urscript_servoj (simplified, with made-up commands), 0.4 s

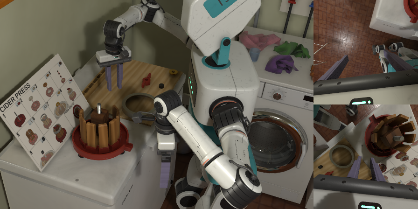R joints 108 37 -89 101 -74 98 -47, 437 -146 221, 0 1 -100, 92 39 0, 32. L joints 153 82 -117 130 -60 111 -128, 270 340 259, 0 0 -100, 0 -100 0, 128. Torso joints 378. Base. Camera 377 1271 1243, -6 -78 -62, -100 5 5
right: servoj([1.8805, 0.6416, -1.5594, 1.7705, -1.2839, 1.7040, -0.8187])
right: rq_move(192)
left: servoj([2.6632, 1.4398, -2.0439, 2.2768, -1.0534, 1.9383, -2.2377])
left: rq_move(0)
set_torso([0.378])
set_base([0.000, 0.000, 0.0000])

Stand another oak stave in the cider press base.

right: servoj([1.8846, 0.8906, -1.5771, 1.7885, -1.3222, 1.7551, -0.8683])
left: servoj([2.6642, 1.4388, -2.0432, 2.2765, -1.0525, 1.9395, -2.2369])
set_base([0.000, 0.000, 0.0003])
